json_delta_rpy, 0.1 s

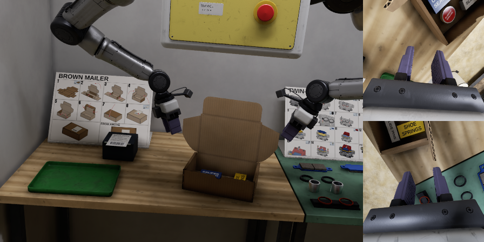R 343 -209 209, 8 44 -89, 98 -20 -1, 34. L 337 179 183, 0 -33 -94, -82 -54 19, 34. Base. Camera -938 -27 664, 93 13 -33, 16 -99 6

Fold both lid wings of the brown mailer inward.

{"right": {"position": {"x": 3.1, "y": 0.2, "z": -0.6}}, "left": {"position": {"x": 11.1, "y": 2.3, "z": 3.4}, "rotation": {"roll": -2.6, "pitch": -2.3, "yaw": -5.1}}}
